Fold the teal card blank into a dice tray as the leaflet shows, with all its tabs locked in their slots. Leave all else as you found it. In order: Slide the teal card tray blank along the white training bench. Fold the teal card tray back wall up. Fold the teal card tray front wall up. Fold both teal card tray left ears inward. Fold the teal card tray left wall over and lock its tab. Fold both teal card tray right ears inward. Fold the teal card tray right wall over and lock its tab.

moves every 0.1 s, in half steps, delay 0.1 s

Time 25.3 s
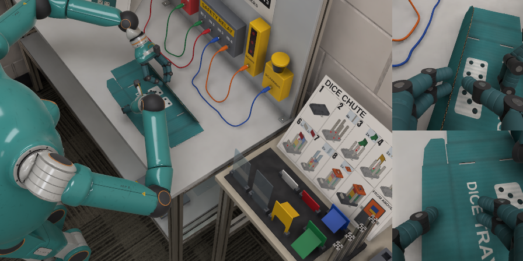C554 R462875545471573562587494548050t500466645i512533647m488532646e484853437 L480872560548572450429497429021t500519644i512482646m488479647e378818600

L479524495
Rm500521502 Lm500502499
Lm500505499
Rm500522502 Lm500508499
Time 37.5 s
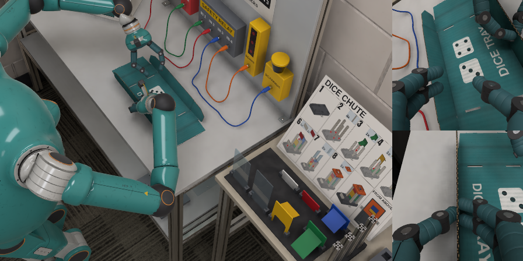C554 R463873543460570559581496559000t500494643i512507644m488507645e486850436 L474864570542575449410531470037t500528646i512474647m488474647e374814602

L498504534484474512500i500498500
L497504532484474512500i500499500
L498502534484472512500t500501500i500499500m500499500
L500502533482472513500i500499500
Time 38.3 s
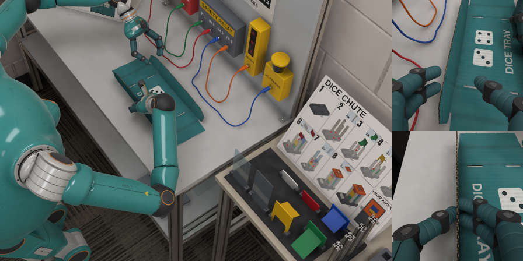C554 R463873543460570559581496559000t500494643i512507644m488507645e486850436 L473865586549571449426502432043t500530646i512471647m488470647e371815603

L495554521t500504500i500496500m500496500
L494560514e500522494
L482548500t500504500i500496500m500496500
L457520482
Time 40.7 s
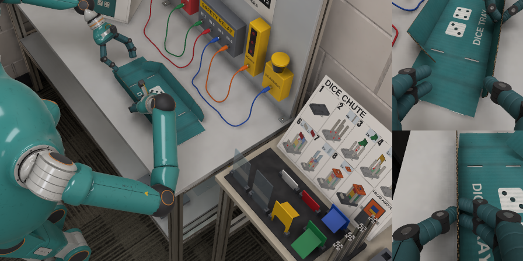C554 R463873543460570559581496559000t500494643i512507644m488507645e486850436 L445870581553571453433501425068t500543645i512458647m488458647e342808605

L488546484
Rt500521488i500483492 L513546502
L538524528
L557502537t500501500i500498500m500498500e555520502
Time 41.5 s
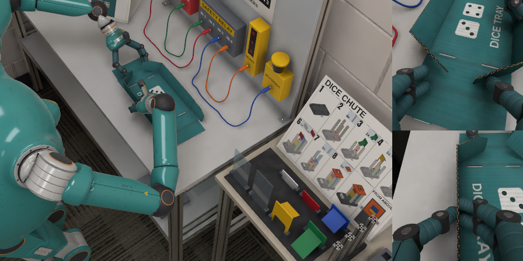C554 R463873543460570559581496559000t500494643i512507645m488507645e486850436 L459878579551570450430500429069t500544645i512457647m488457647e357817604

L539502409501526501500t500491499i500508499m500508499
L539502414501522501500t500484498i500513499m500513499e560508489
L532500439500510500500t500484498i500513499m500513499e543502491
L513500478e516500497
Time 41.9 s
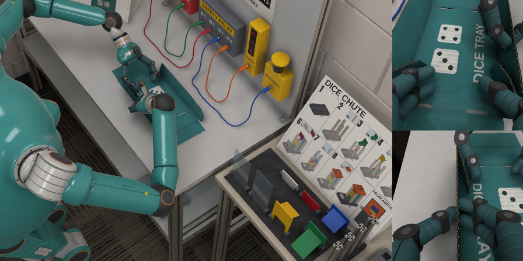C554 R463873543460570559580496559000t500494643i512507645m488507645e486850436 L467878562542571444420500440045t500529644i512468646m488468646e369819602

L487500522t500499500i500502500m500502500
L469502549501500499500t500503501i500499500m500499500
L463502557503498497500t500506502i500496501m500496501
L463500555503498495500t500507502i500495501m500495501
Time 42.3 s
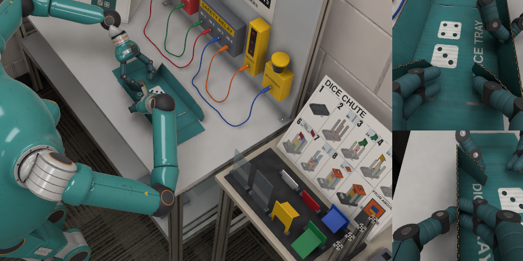C554 R463873543460570559581496559000t500494643i512507645m488507645e486850436 L462878570544571445421501439042t500529644i512470646m488470646e363819603

L463500552506498492500t500507501i500495501m500495501
L463498549512502489500t500503500i500499500m500499500
L462494542518512484500
L466492533520520480500t500498500e460486503
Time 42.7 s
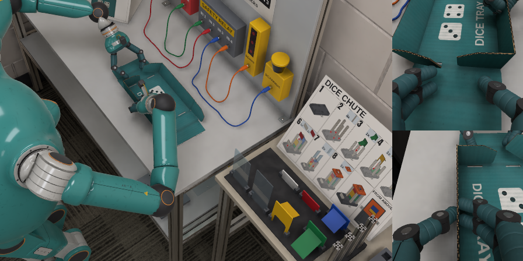C554 R463873543460570559581496559000t500494643i512507645m488507645e486850436 L454877580549571449419514442051t500534645i512467646m488466646e353817604

L470494527520524480500t500493499i500505499m500504499
L476496521519526483500t500499500i500501500m500501500
L476496518519528483500t500493499i500506500m500506500
L476498521521526481500t500499501i500501501m500501501
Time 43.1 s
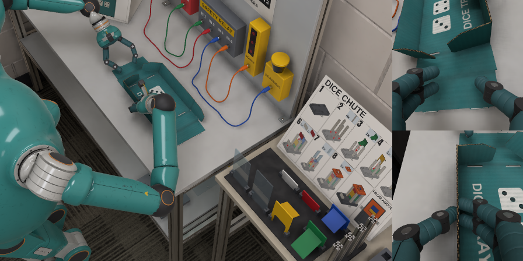C554 R463873543460570559581496559000t500494643i512507645m488507645e486850436 L448875585550571450414534462045t500531645i512469646m488469646e347815605

L475502523521526481500t500496500i500503500m500503500
L472504525519526483500t500490498i500507499m500507499
L472506525521526481500t500499500i500501500m500501500
L478506520515520484500i500501500m500501500
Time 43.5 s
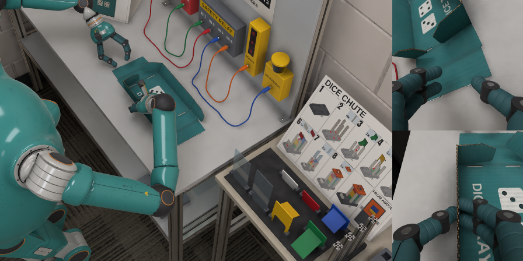C554 R463873543460570559581496559000t500494643i512507645m488507645e486850436 L441876591551571451415551486032t500523644i512475646m488474646e341815604

L490504509507510493500i500498501
Lt500503501
L501500501500500500500
Ri500482491m500485493 Lt500501500
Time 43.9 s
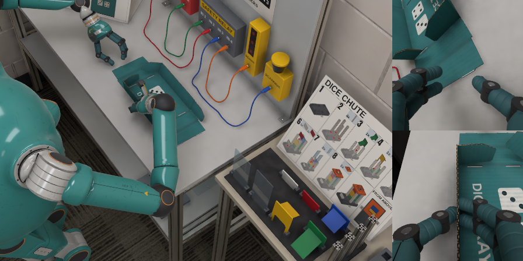C554 R463873543460570559581496559000t500494643i512507645m488507645e486850436 L440876592551571451416554491038t500528646i512473647m488473646e340816604

hold
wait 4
R500482500 L497500497507510493500t500499500i500501500
R500454500 L493502493513520488500t500494499i500506499m500504500
R501448501 L495502488515524487500t500497500i500504500m500502501
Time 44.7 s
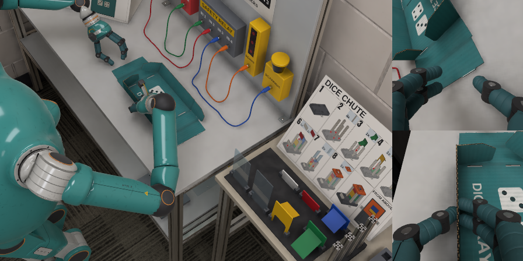C554 R464870543460571558581496559000t500494643i512507645m488507645e488848437 L440876591551571451418557498038t500528645i512473647m488473646e339816604

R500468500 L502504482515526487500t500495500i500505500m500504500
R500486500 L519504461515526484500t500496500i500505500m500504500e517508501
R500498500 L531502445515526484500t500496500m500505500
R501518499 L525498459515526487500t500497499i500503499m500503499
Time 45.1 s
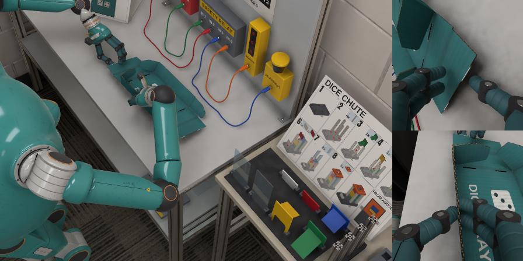C554 R463863543460571558580496559000t500494643i512507645m488508645e489846437 L442877585549570449427566520027t500522645i512479647m488478646e342818604

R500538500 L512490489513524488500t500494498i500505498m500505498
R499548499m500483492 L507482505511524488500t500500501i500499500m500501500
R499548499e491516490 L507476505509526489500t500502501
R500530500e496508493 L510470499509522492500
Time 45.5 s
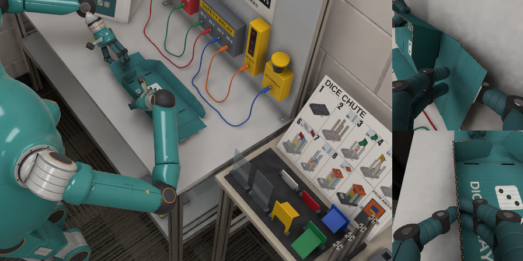C554 R463872543460571558580496559000t500494643i512507645m488508645e487850436 L445874582546570446440570539021t500519645i512482646m488481646e345819604

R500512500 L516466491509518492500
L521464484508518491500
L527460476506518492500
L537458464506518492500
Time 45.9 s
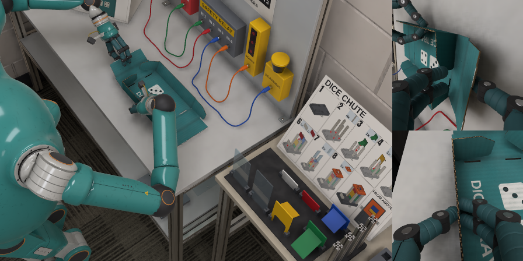C554 R463874543460571558580496559000t500494643i512507645m488508645e487850435 L448866580543571444451571551025t500522646i512480646m488480646e350818604

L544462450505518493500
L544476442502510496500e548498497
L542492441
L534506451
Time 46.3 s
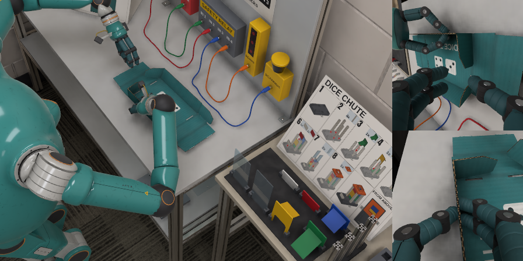C554 R464874543460571558580496559000t500494643i512507645m488508645e486850435 L458859569540571442460571558025t500522645i512480646m488480646e360818604

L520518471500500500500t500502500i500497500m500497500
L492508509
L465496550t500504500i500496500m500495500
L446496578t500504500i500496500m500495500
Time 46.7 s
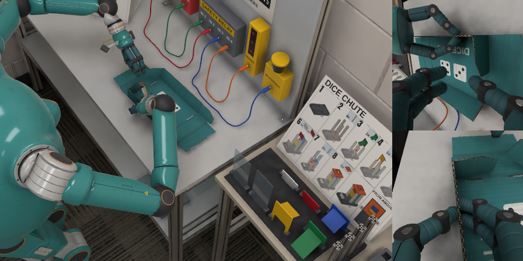C554 R464874543460571558580496559000t500494643i512507645m488508645e486850435 L459861567540571442460571558029t500523645i512478646m488478646e359819604

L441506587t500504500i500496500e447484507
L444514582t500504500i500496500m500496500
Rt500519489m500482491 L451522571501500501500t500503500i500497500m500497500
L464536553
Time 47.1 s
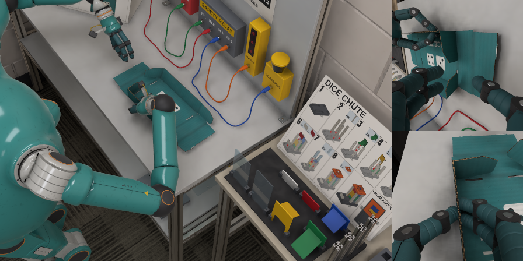C554 R463874543460571558580496559000t500494643i512507645m488508645e487850435 L447863584541570442460571558038t500528646i512473646m488473646e349817604

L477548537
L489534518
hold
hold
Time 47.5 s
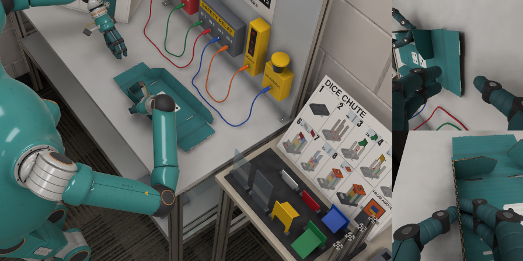C554 R463874543460571558580496559000t500494643i512507645m488508645e487850435 L443870591541570442460571558041t500529646i512472646m488472646e348819604

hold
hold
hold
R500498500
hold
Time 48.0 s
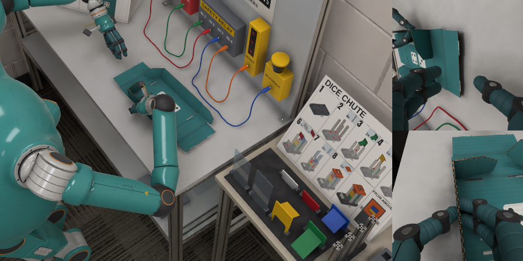C554 R463874543460571558580496559000t500494643i512507645m488508645e487850435 L443870591540571442460571558041t500529646i512472646m488472646e348819604

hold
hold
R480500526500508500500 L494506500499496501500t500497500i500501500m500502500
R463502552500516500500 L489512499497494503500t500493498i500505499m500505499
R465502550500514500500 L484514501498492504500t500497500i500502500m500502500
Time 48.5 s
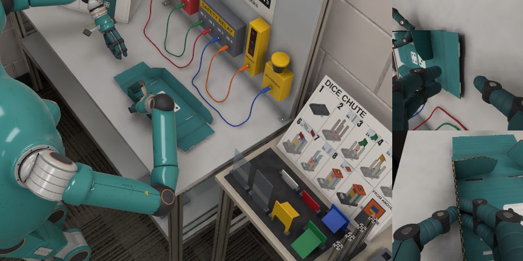C554 R461874547462571560583496556000t500494643i512507645m488508645e485851440 L442871591541571442458571557039t500528646i512472646m488472646e346820604

R476504533500510500500t500515492i500487494m500486493 L484512501497492505500t500491498i500508499m500507499
R489504515t500505498i500495498m500495498 L486512499496492504500t500500501i500501500m500501500
R496504504t500499500i500501500m500501500 L489512499497490503500t500493498i500506499m500506499
Rt500498500i500502500m500502500 L486512499497490505500t500501501i500501501m500501501
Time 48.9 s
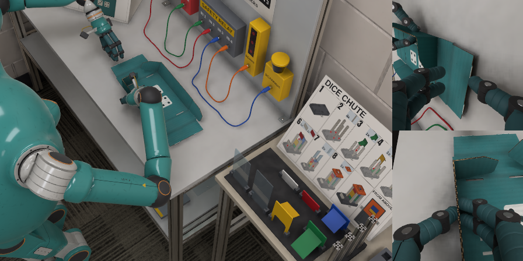C554 R456875553466571562586497551000t500493644i512507645m488508646e483852444 L439874591542571443452571552028t500522645i512477646m488477646e343819603

Rt500501500i500500499m500499500 L487512501497492505500t500497500i500503500m500503500
R500498500t500500499i500501500m500500499 L486514499496492504500t500501502i500501501m500501501
Rt500494500i500506501m500506500 L487512498497492503500t500495499i500504499m500504499
R500498500t500490500i500508501m500508500 L492506500t500501500i500499500m500499500
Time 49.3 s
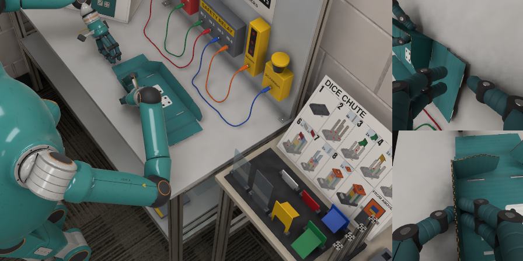C554 R456875553466571562586497551001t500492644i512509645m488510646e483852444 L436876591544571444446570547024t500520645i512480646m488480646e339819603

R500498500t500490501i500507501m500508500 Lt500501500i500500501m500500501
Ri500505501m500504501 Li500499501m500499501
Rt500498502
Rt500499501
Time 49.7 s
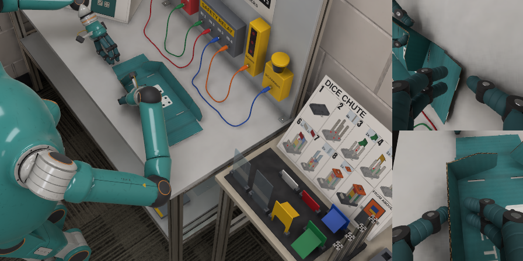C554 R456874553466571562586497551019t500481644i512517646m488518646e483852444 L435877591544571445446570546024t500520645i512480647m488480647e339819603

R502500496 L504498499
R511496477500498500500 L523486487499502501500
R521492457500494500500 L540476475499504501500e537496505
R522492459500494500500 L543486470
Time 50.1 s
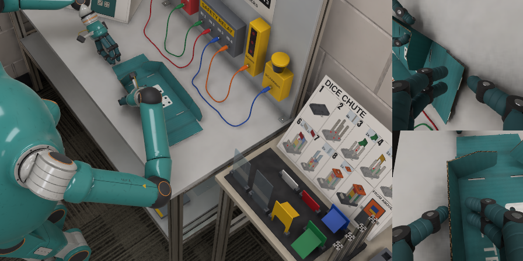C554 R458874549466571562586496552020t500481645i512517646m488518647e485851439 L438875589543571444446570547024t500521645i512480647m488480647e343819604

R517494474500494500500m500499500 L534504469
R508500488t500504499i500498499m500496499 L518524481
R503500497t500503500i500497500m500496500 L506530495
R504500502t500504500i500496500m500495500 L500522500
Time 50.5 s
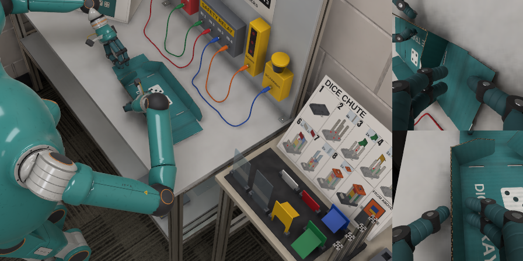C554 R461873544463571561584496555017t500482645i512517646m488516646e486851436 L444877584542571444446570547024t500521645i512480647m488480647e347822603

R505498503t500504501
Rt500503499m500497499 Lt500504502
R501500501t500511495i500492497m500491496 Lt500505502
Rt500505500i500496500m500495500 Lt500506502
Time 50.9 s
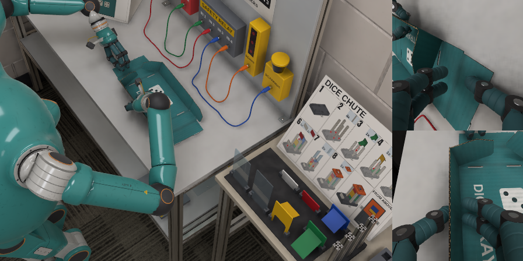C554 R461873545463571561584496555009t500487645i512513646m488512646e486850437 L444878584543571444446570547021t500517644i512480647m488480647e347822603

R501500501t500502501i500497501 Lt500507502
Rt500495502i500499502m500503501
Ri500497501 Lt500508503
Ri500495500 Lt500509503
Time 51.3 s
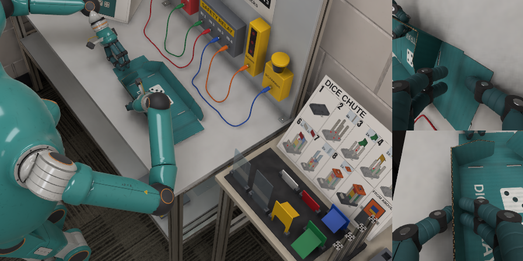C554 R461873545463571561584496555005t500488645i512509647m488510647e486850437 L444878584543571444446570547021t500518644i512480647m488480647e347822603

Rt500506498i500496498m500495499
Rt500517492i500490494m500487495 Lt500510503
Rt500504500i500498500m500496500
Rt500501500i500499500m500499500 Lt500511503
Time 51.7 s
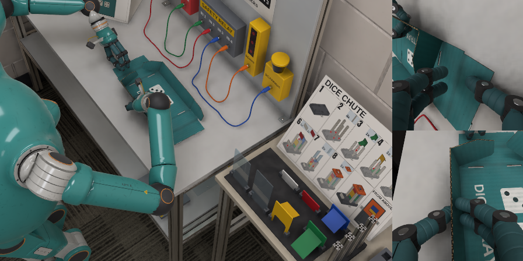C554 R461873545463571561584496555000t500491644i512504645m488508646e486850437 L445878584543571444446570547022t500518645i512480647m488480647e347822603

Rt500510495i500491496m500492496
Rt500521488i500484491m500484492
Rt500523486i500482490m500481490 Lt500512503
R500502500m500482491
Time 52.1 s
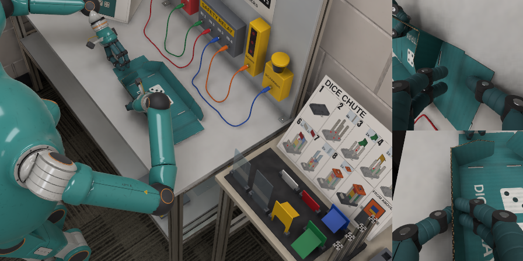C554 R461873545463571561584496555000t500492644i512504645m488508645e486850437 L445878584543571444446570547022t500519645i512480647m488480647e347822603

R500506500
R500510500i500482490 Lt500513503
R500512500i500482491 Lt500513502
hold
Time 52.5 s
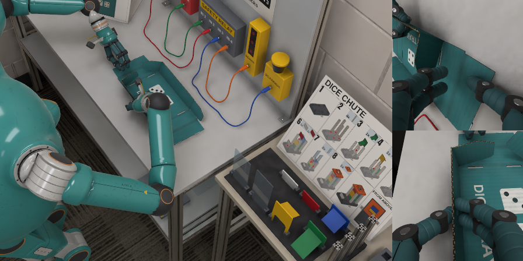C554 R461873545464570561584496555000t500492644i512504645m488507645e486851436 L445877584543571444446570547023t500520645i512480647m488480647e347822603

Lt500513502
hold
R503510500496500501500
R504510502489500512500 Lt500513503
R508510503483500523500
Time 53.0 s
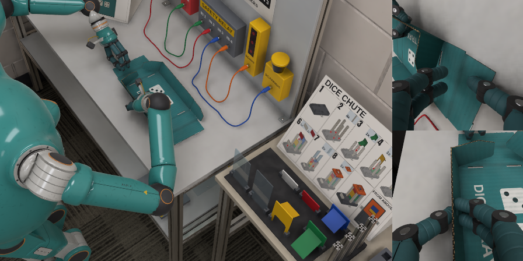C554 R462873545461570559584500555000t500492644i512503645m488507645e486850438 L445877583543570444447570547024t500520645i512480647m488480647e347822603

R510510505482500524500 L497506503
R505510503485500519500 L496502504t500514503
R503510500489500512500 L492488509
R500508500 L488476519500498500500
